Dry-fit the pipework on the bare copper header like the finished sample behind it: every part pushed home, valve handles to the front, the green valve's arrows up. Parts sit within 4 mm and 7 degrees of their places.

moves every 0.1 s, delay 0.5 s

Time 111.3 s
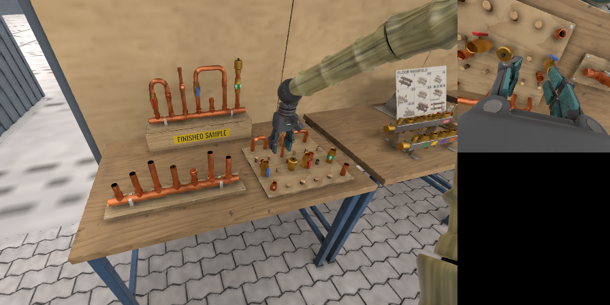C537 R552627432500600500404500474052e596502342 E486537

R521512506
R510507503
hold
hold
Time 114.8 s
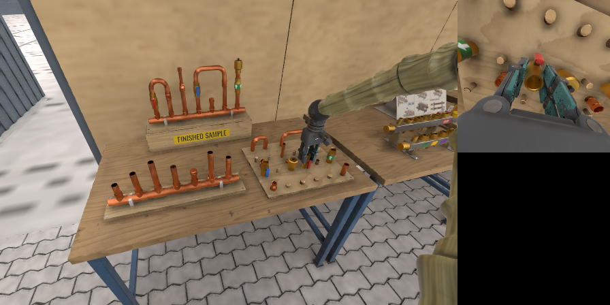C537 R585649442500600500404500474032e611520347 E486537

R465465490e488478491
R454472487e481478495
R448479486e477479498
R448483485e475481499
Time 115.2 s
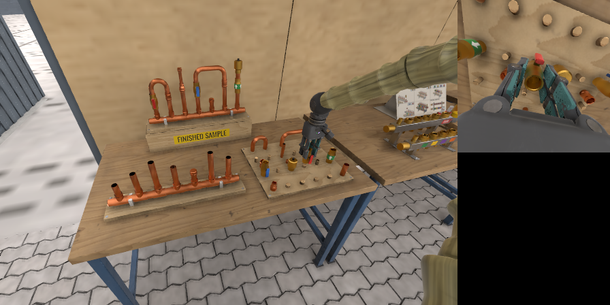C537 R585641442500600500404500474032e611516344 E486537

R448483485e474482499
R448483485e474483499
R447482485e473484499
R447482485e472484499
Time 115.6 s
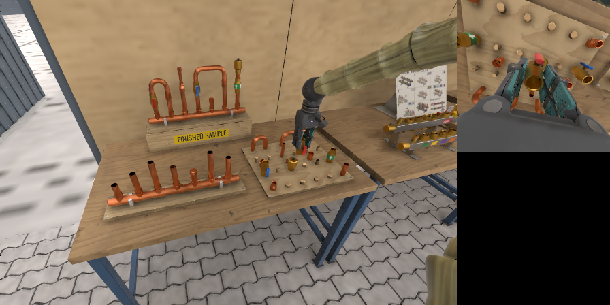C537 R568625437500600500404500474032e603504341 E486537

R448483485e471485499
R448483486e471487499
R448483485e471488499
R448483485e470488498
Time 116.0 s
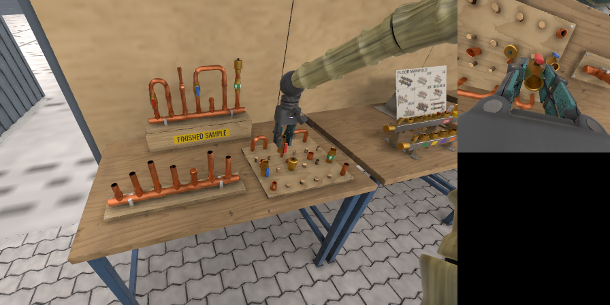C537 R549619432501600500404501474032e594498340 E486537

R448483485e469489498
R448483486e469490498
R448483486e469491498
R448485486e468492498
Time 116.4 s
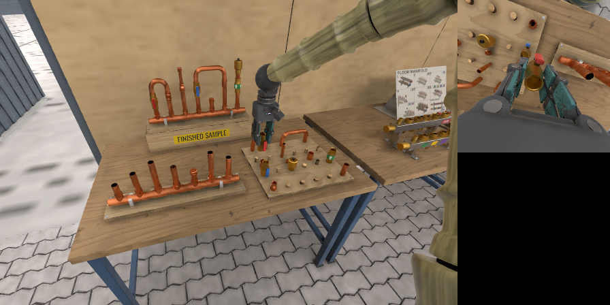C537 R526612426500600500404500474032e581491340 E486537

R447487485e466494498
R446491485e465496499
R446496485e463499500
R446499485e462501501
